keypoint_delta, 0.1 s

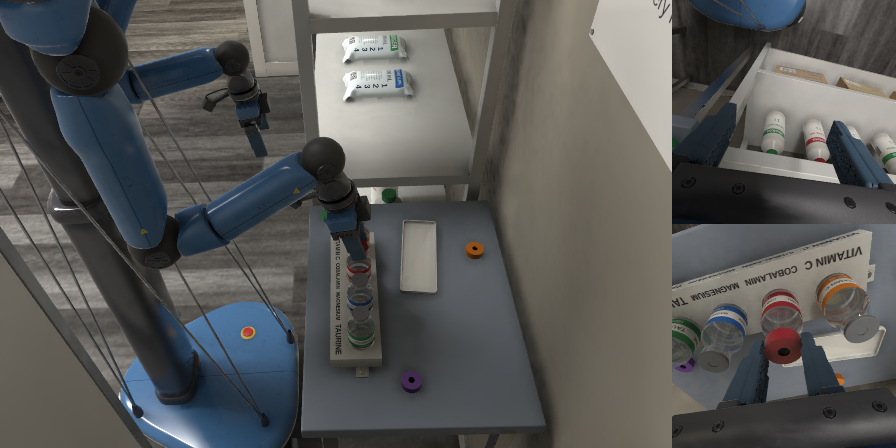R 8 840 729, 25 97 -2, 7 0 100, 35. L -218 870 1108, 15 99 1, -4 0 100, 94. Base. Camera 962, -3 73 68, 100 4 0

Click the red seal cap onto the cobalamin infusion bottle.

R499498500504499535498499464 L499500500500499500500499500 B500500500
